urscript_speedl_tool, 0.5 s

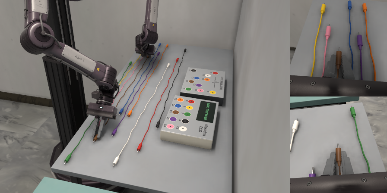R -194 735 869, -19 71 -68, -96 0 27, 12. L 17 735 1629, 19 70 69, 96 0 -26, 12. Base. Camera 751, 0 54 84, 100 0 0

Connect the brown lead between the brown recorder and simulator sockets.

speedl(in_tool([0.025, -0.002, -0.028, 0.01, -0.01, 0.01]), a=5) # right
rq_move(254) # right
speedl(in_tool([0.028, 0.006, -0.037, 0.00, -0.01, 0.01]), a=5) # left
rq_move(255) # left
set_base([0.000, 0.000, 0.000])
